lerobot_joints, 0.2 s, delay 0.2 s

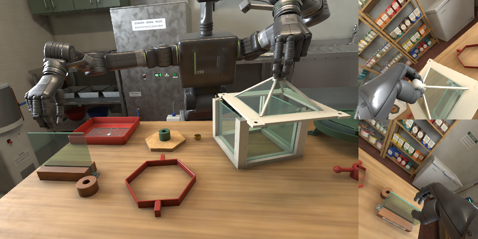R joints 93 75 -68 81 -106 61 -163, 592 -539 178, 14 -2 -99, 97 -18 14, 22, tips 15 28 125, 24 66 125, 6 65 125, -10 40 66, -21 39 60. L joints 129 25 -103 76 92 -62 37, 650 77 284, 6 -2 -100, -95 29 -7, 8, tips 14 -33 124, 23 -58 125, 5 -55 122, -11 -43 56, -22 -42 51. Torso joints 177. Base. Camera 1163 -196 399, -92 3 -39, 6 100 -7
{"right_j1.pos": 93.2, "right_j2.pos": 75.1, "right_j3.pos": -68.2, "right_j4.pos": 80.8, "right_j5.pos": -106.2, "right_j6.pos": 60.7, "right_j7.pos": -163.0, "right_grip.pos": 23, "right_thumb_x.pos": 14.9, "right_thumb_y.pos": 28.2, "right_thumb_z.pos": 124.6, "right_index_x.pos": 23.8, "right_index_y.pos": 65.6, "right_index_z.pos": 125.5, "right_middle_x.pos": 6.1, "right_middle_y.pos": 65.2, "right_middle_z.pos": 125.4, "right_ring_x.pos": -9.9, "right_ring_y.pos": 40.3, "right_ring_z.pos": 66.2, "right_little_x.pos": -21.3, "right_little_y.pos": 39.3, "right_little_z.pos": 59.7, "left_j1.pos": 128.9, "left_j2.pos": 24.8, "left_j3.pos": -102.9, "left_j4.pos": 75.7, "left_j5.pos": 92.0, "left_j6.pos": -62.0, "left_j7.pos": 37.0, "left_grip.pos": 9, "left_thumb_x.pos": 14.0, "left_thumb_y.pos": -33.4, "left_thumb_z.pos": 123.6, "left_index_x.pos": 23.2, "left_index_y.pos": -58.2, "left_index_z.pos": 124.7, "left_middle_x.pos": 5.3, "left_middle_y.pos": -55.3, "left_middle_z.pos": 122.5, "left_ring_x.pos": -10.6, "left_ring_y.pos": -42.7, "left_ring_z.pos": 56.1, "left_little_x.pos": -22.1, "left_little_y.pos": -41.9, "left_little_z.pos": 50.9, "t1.pos": 177.2, "forward.pos": 0.0, "left.pos": 0.0, "turn_left.pos": 0.0}

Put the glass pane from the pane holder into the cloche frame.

{"right_j1.pos": 94.4, "right_j2.pos": 73.1, "right_j3.pos": -68.8, "right_j4.pos": 77.7, "right_j5.pos": -106.5, "right_j6.pos": 61.0, "right_j7.pos": -164.5, "right_grip.pos": 23, "right_thumb_x.pos": 15.0, "right_thumb_y.pos": 28.7, "right_thumb_z.pos": 124.8, "right_index_x.pos": 23.9, "right_index_y.pos": 65.8, "right_index_z.pos": 125.5, "right_middle_x.pos": 6.1, "right_middle_y.pos": 65.8, "right_middle_z.pos": 126.0, "right_ring_x.pos": -9.9, "right_ring_y.pos": 40.4, "right_ring_z.pos": 65.7, "right_little_x.pos": -21.1, "right_little_y.pos": 39.3, "right_little_z.pos": 59.7, "left_j1.pos": 129.2, "left_j2.pos": 24.8, "left_j3.pos": -102.7, "left_j4.pos": 75.6, "left_j5.pos": 92.3, "left_j6.pos": -62.4, "left_j7.pos": 36.9, "left_grip.pos": 0, "left_thumb_x.pos": 15.3, "left_thumb_y.pos": -49.6, "left_thumb_z.pos": 118.3, "left_index_x.pos": 21.3, "left_index_y.pos": -46.7, "left_index_z.pos": 120.2, "left_middle_x.pos": 6.0, "left_middle_y.pos": -49.4, "left_middle_z.pos": 118.8, "left_ring_x.pos": -10.8, "left_ring_y.pos": -42.9, "left_ring_z.pos": 55.8, "left_little_x.pos": -21.5, "left_little_y.pos": -41.5, "left_little_z.pos": 51.2, "t1.pos": 176.8, "forward.pos": -0.1, "left.pos": 0.0, "turn_left.pos": 0.0}
